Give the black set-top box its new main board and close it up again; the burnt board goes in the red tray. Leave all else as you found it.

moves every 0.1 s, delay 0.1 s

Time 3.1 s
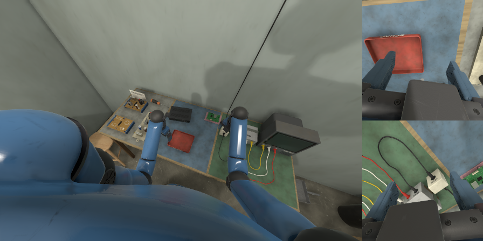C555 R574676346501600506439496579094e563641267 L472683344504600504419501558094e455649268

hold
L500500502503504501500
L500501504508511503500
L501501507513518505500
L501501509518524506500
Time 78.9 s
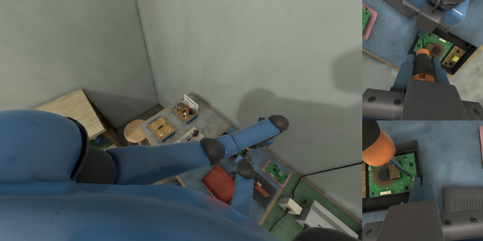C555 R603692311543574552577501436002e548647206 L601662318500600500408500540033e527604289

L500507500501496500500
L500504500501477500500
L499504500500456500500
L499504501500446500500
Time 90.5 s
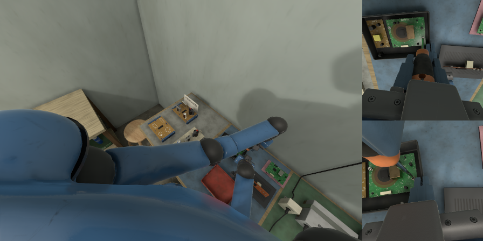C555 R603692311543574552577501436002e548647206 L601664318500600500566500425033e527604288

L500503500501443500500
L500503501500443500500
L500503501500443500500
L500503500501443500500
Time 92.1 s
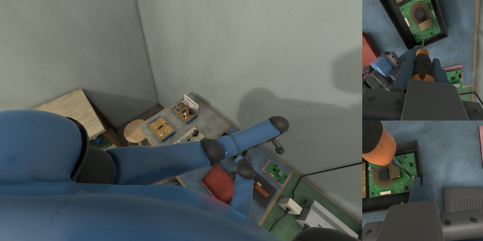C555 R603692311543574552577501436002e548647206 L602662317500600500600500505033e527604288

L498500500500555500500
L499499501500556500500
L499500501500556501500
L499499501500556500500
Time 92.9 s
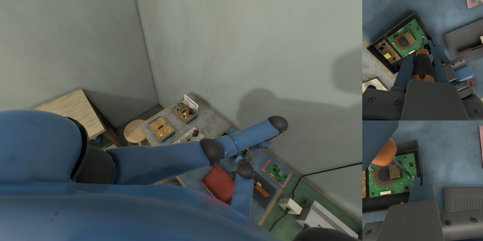C555 R603692311543574552577501436002e548647206 L601662318500600500491500400033e527604289

L500500501501555500500
L501500501501555500500
L501500500500556500500
L501499500500556500500
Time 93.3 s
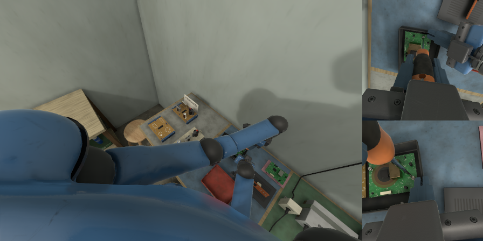C555 R603692311543574552577501436002e548647206 L601662318500600501426500433033e527604288

L500499500500555500500
L501499500500556500500
L501499500500552500500
L500499500500532500500
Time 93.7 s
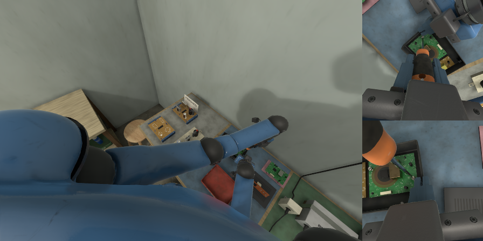C555 R603692311543574552577501436002e548647206 L602662319500600500401500513033e527603289

hold
hold
L500499499500500500500
L500500499
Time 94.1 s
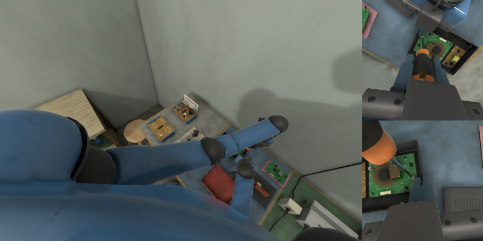C555 R603692311543574552577501436002e548647206 L602662319500600500408500540033e527603289

L500504500
L500507500500496500500
L499505500500476500500
L498503500500455500500
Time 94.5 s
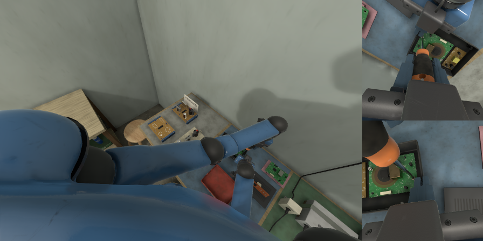C555 R603692311543574552577501436002e548647206 L602664318500600500403500525033e528603289

L498503500500446500500
L499503500500445500500
L499503500500444500500
L498503500500444500500
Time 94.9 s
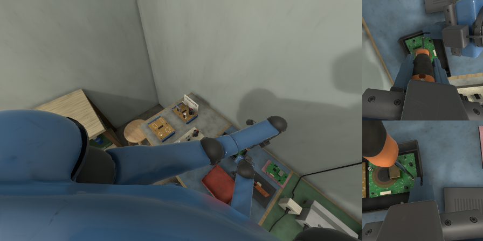C555 R603692311543574552577501436002e548647206 L601663318500600500411500455033e527603289

L498503500500444500500
L499503499501443500500
L499503499501443500500
L499503499500444500500
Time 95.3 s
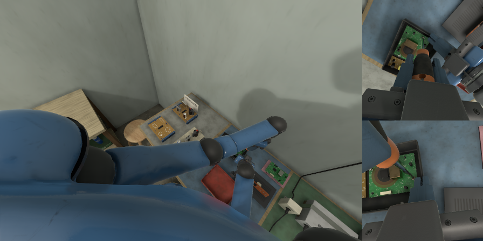C555 R603692311543574552577501436002e548647206 L601663318500600500476500403033e527604289

L499503500500444500500
L500503500500443500500
L500503499501443500500
L500503499501444500500
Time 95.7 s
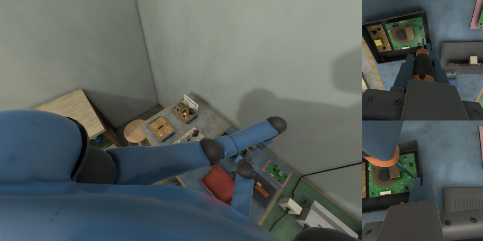C555 R603692311543574552577501436002e548647206 L601663318500600499558499419033e527605289

L500503500500444500500
L500503500500444500500
L500503500500444501500
L500503500500444501500
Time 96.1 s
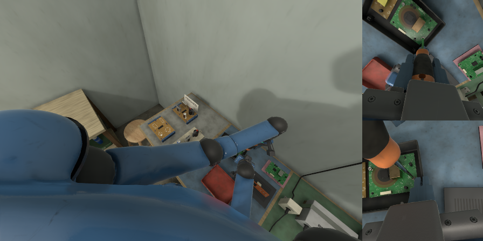C555 R603692311543574552577501436002e548647206 L602663317501600500599499490033e527604288

L500503500500443500500
L500503501501443500500
L500503501500444501500
L500502501500448501500
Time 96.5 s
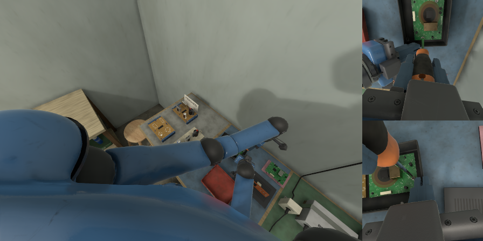C555 R603692311543574552577501436002e548647206 L602663318500600500565500576033e528603289

L499499500500467500500
L499495500501492500500
L499494499500522501500
L499496499500545501500
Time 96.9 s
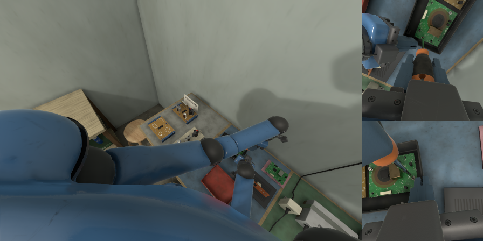C555 R603692311543574552577501436002e548647206 L602662318500600500554500584033e528603288

L499499499500554500500
L499500499500555500500
L499500499500555500500
L498500500500555500500
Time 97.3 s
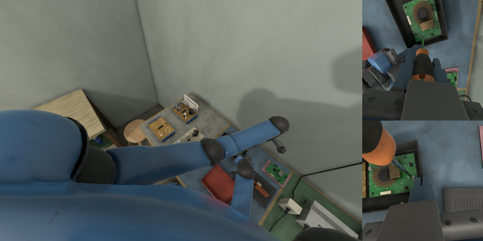C555 R603692311543574552577501436002e548647206 L602662317500600500596500526033e527604288

L498499500500556500500
L499499500500555500500
L499500500500555500500
L499500501500556500500
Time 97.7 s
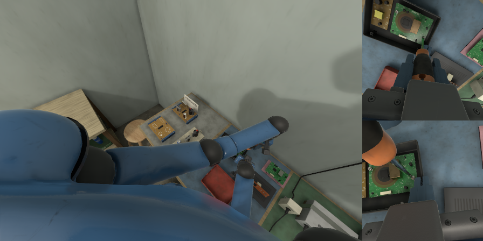C555 R603692311543574552577501436002e548647206 L601662317500600500577500436033e526605288

L499499501500556501500
L499499501500556501500
L500499501500555500500
L500500501500555500500
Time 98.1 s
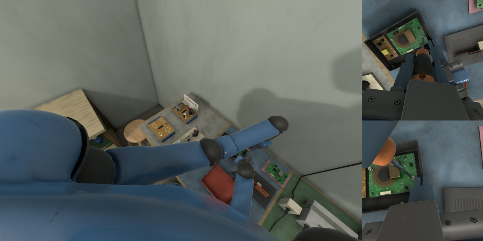C555 R603692311543574552577501436002e548647206 L601662318500600500512500401033e527604288

L500500501500556500500
L500499501500556500500
L500499501500555500500
L501499501500555500500
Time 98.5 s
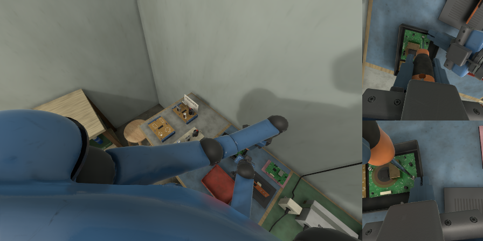C555 R603692311543574552577501436002e548647206 L601662318500600500426500433033e527604289

L501500500500556500500
L501500500500556500500
L501499500500556499500
L501499500500552499500
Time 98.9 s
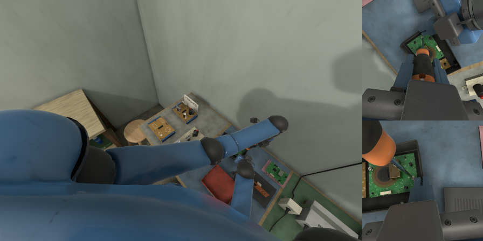C555 R603692311543574552577501436002e548647206 L601662318500600500400500502033e527603289

L500504500500532500500
L500507500500507500500
L500505500500478500500
L499503500500455500500
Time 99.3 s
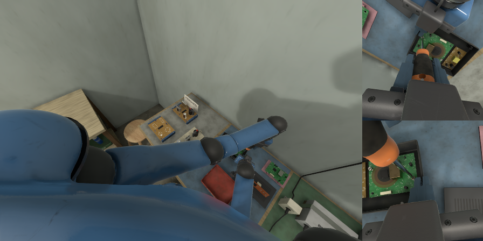C555 R603692311543574552577501436002e548647206 L602663319500600500403500526033e528603289

L498503500500445500500
L499503500500443500500
L499503500500443500500
L499503499501444500500
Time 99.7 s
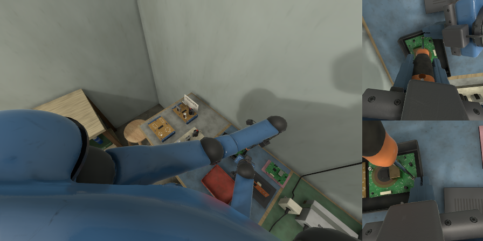C555 R603692311543574552577501436002e548647206 L601663319500600500416500445033e527604289

L499503499501443500500
L499503499500443500500
L499503500500443500500
L499503500500444500500
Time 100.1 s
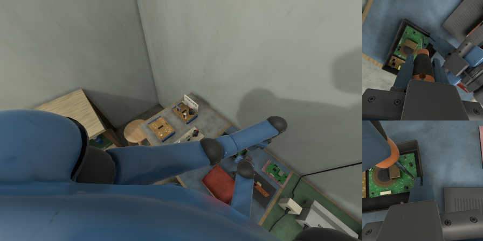C555 R603692311543574552577501436002e548647206 L601663318500600500476500403033e527604289

L499503499501443500500
L499503499501443500500
L500503500501443500500
L500503500500443500500
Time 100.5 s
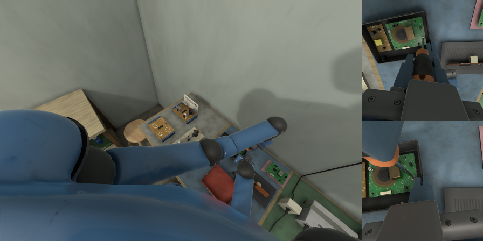C555 R603692311543574552577501436002e548647206 L601663318500600500558500418033e527605288

L500503500501444500500
L500503500501444500500
L500503500500443500500
L500503501500443501500
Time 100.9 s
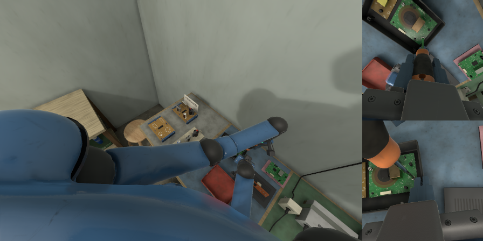C555 R603692311543574552577501436002e548647206 L602663317501600500600499501033e527604288

L500503501500443501500
L500503501501443501500
L500503501501443501500
L499503501501447500500
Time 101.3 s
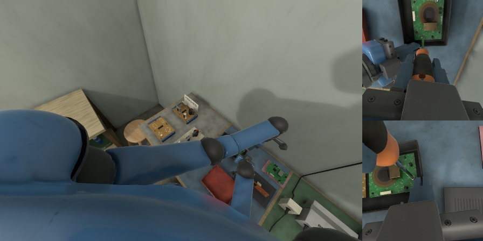C555 R603692311543574552577501436002e548647206 L602663318500600500565500576033e528603289

L499503500500467500500
L499503500
L499503500500497501500
hold
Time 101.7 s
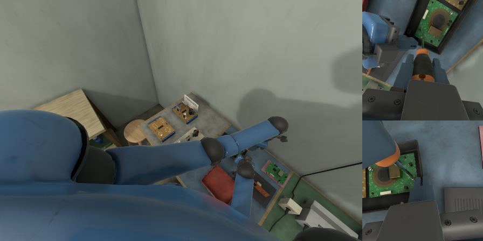C555 R603692311543574552577501436002e548647206 L602663318500600500540500592033e528603289

hold
L499499500
L499495500500504500500
L499494499501524500500
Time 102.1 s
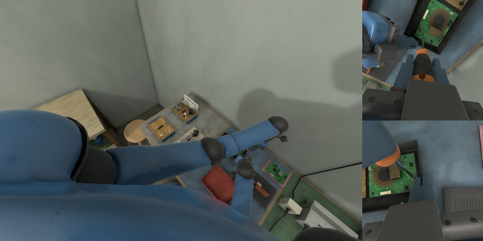C555 R603692311543574552577501436002e548647206 L602663318500600500541500591033e528603288

L499497499501545501500
L499499499500553501500
L499499499499555500500
L498499499500556500500
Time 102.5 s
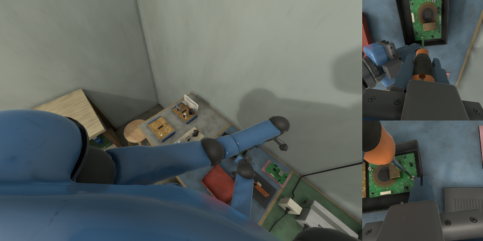C555 R603692311543574552577501436002e548647206 L602662317500600500589500546033e528603288

L498500500500556500500
L499500500500555500500
L499499500500555500500
L499500500500556500500
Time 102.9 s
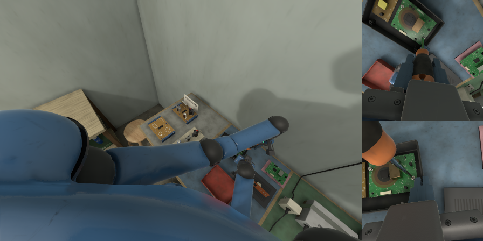C555 R603692311543574552577501436002e548647206 L601662317500600500589500454033e527605288

L499500501500556500500
L499499501500556500500
L499499501500555500500
L499500501500555500500
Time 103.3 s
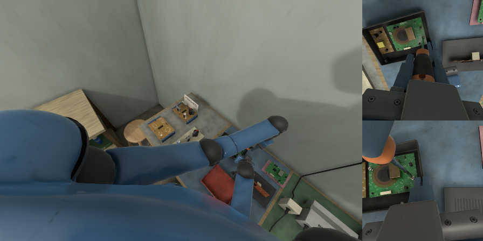C555 R603692311543574552577501436002e548647206 L601662318500600500533500406033e526605288

L500500501501556500500
L500499501501556500500
L500499501500555501500
L501499501500555500500
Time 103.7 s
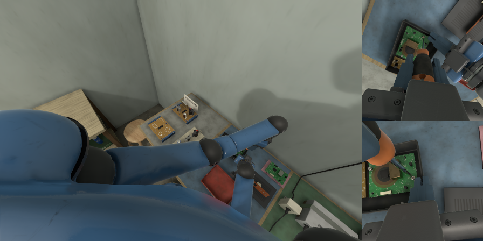C555 R603692311543574552577501436002e548647206 L601662318500600500450500413033e526605288

L501499501500556500500
L500500500500556500500
L501500500500555500500
L501500500500556500500
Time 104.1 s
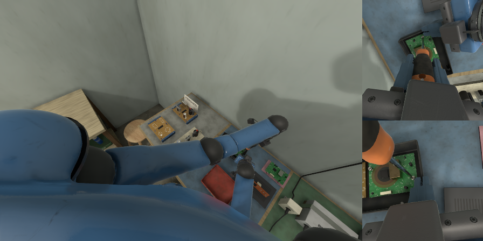C555 R603692311543574552577501436002e548647206 L601662319500600500400500490033e527603289

L501499500500552500500
L501503499500532499500
L500507499500507499500
L499505500500478500500
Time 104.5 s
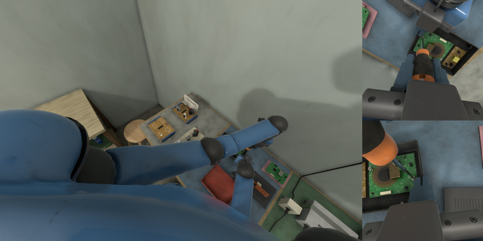C555 R603692311543574552577501436002e548647206 L602663318500600500407500538033e527604289

L499503500500455500500
L499503500500446500500
L499503500500444500500
L498503500500444500500
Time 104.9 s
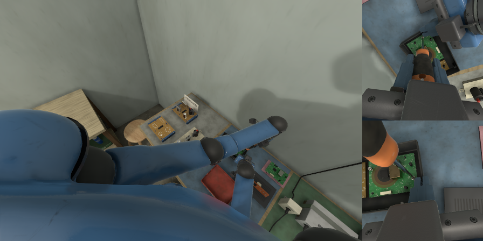C555 R603692311543574552577501436002e548647206 L602663319500600500403500475033e527603289

L498503500500444500500
L499503500500443500500
L499503499500443500500
L499503499501444500500
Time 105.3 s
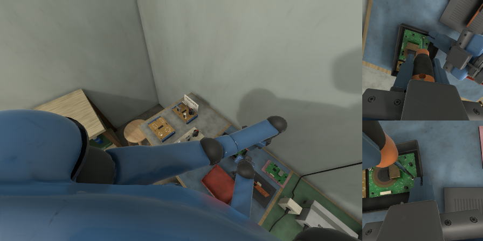C555 R603692311543574552577501436002e548647206 L601663318500600500455500411033e527604289

L499503499501444500500
L499503500500443500500
L499503500500443500500
L500503500501444500500
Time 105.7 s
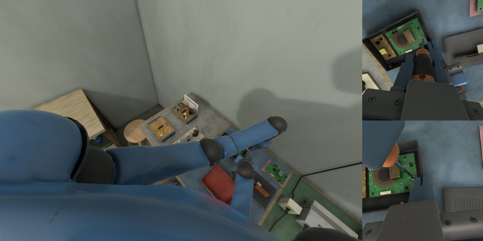C555 R603692311543574552577501436002e548647206 L601663318500600499547499412033e527605288

L500503499501444500500
L500503500500443500500
L500503500500447500500
L500503500500467500500
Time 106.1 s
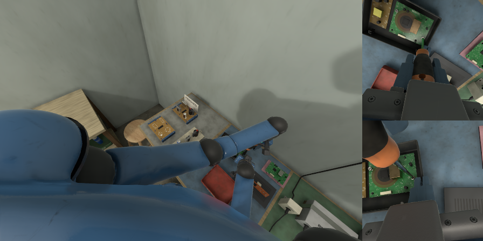C555 R603692311543574552577501436002e548647206 L602663317501600500597499475033e527604288

L499503500
hold
hold
R500499500500500500515 L499501500500506501500
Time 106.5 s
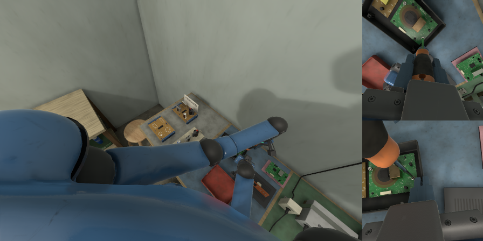C555 R603692311543574552577501436002e548647206 L602663317501600500599499484033e527605288

L499500499501511501500
L499497499501508500500
L499495500500503500500
hold
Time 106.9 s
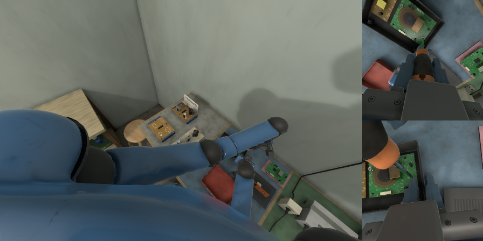C555 R603692311543574552577501436017e548647206 L601662317500600500596500473033e526605288

L500496500
L498488501501500500500
L493479503502501499500
L482483508504502496500
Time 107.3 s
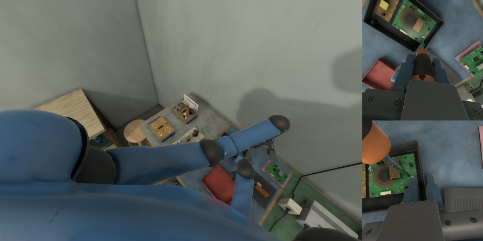C555 R603692311543574552577501436017e548647206 L600658317501600501596500473033e526605288

R499500499 L471492513506502493500
R498495499 L464495517508502492500
R496485497500501501500 L458495519509503492500
R494478498500504503500 L454495521510504491500
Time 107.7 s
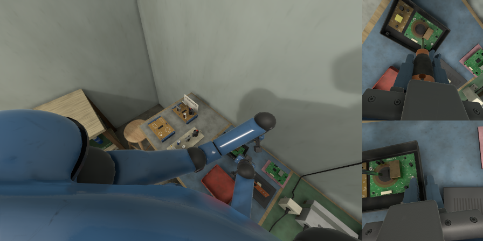C555 R602691311543574552577501436017e548647206 L588654324512599511595492469033e514621286

R493481507500513510500 L451495523511504491500
R492486516500522517500 L449495524511503493500
R492490521500526521500 L449496526511502495500
R492493523500528522500 L448497527511502496500
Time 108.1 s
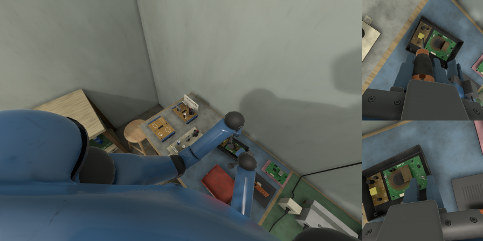C555 R599683316538583540553516417017e554649218 L563651335526592528591486461033e490639282

R491496524500529522500 L448497526511502498500
R490498524499530521500 L447496525512501499500
R490501523497530519500 L447495525512501499500
R491503523496531517500 L447496525511501500500
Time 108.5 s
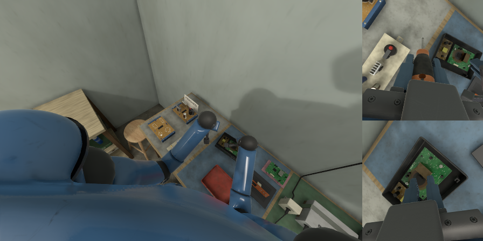C555 R595682325526593526510524404017e558650233 L542650345529586541590490457033e477645279

R491507524495532516500 L448496525511500500500
R490510524494531515500 L449496525511500499500
R491510522494529513500 L453496523510500499500
R492509519494525511500 L459496519509500500500
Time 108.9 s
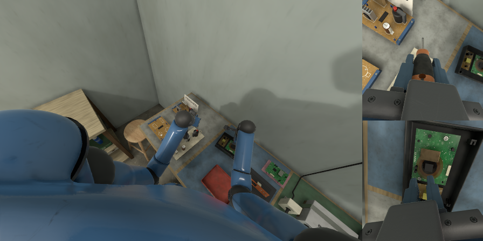C555 R590686337509599507455510411017e565644257 L516648357531577555589497455033e461649270

R494507514496519509500 L469497514507500500500
R496504509497514506500 L478498510504500500500
R498502504499507503500 L490499505502500500500
R500500502 L498499501
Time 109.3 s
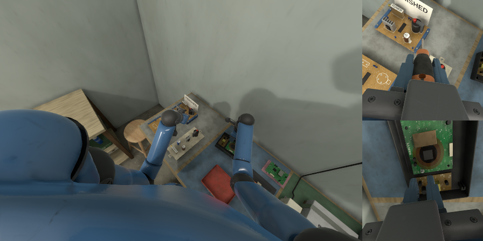C555 R588688342500600500436500423017e567641265 L506647361531573561589500454033e458649267

hold
R500499500500500500500 L500499499
R500502499
R500511499
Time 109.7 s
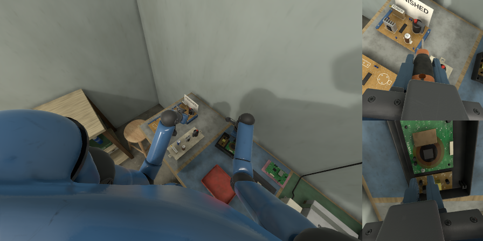C555 R588688342500600500436500423017e567641265 L506647361531573561589500455033e458649267

R500519498
R500518498
R500514498
R500510499
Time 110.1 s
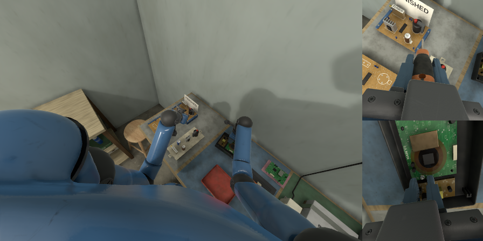C555 R588695341500600500436500423017e567641264 L506647361531573561589500455033e458649267

R500507500
hold
hold
R499499500500500500491
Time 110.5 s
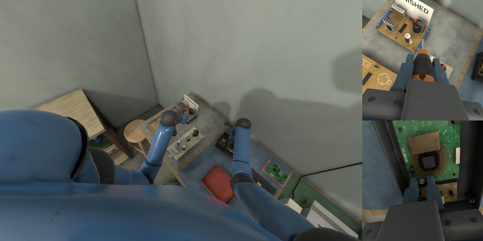C555 R588698341500600500436500423017e567641264 L506647361531573561589500455033e458649267

hold
hold
hold
hold
R500500500500500500497
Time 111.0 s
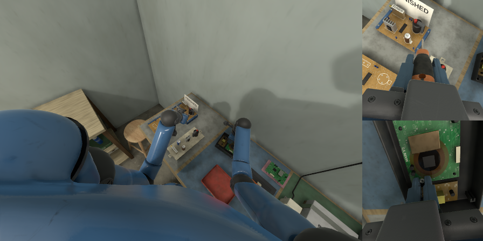C555 R588698341500600500436500423008e567641264 L506647361531573561589500455033e458649267

hold
hold
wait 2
R500489499
R501479499
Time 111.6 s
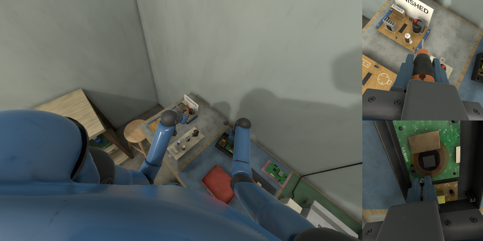C555 R588696341500600500436500423008e567641264 L506647361531573561589500455033e458649267

R503476498
R507477495
R518482488500501500500
R530488479500502500500
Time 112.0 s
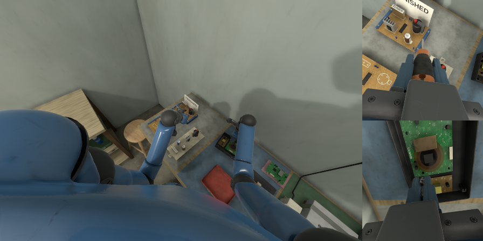C555 R591687339500600500436501423008e567641264 L506647361531573561589500455033e458649267

R540490472500503500500
R546490468499503500500
R548493467499503500500
R548497467500503500500
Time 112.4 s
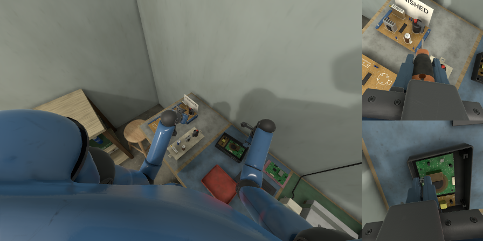C555 R609683327500600500433500426008e572643259 L506647361531573561589500454033e458649267

R548502467500504500500
R548506467499504499500
R545509469499503499500
R541510471500502500500
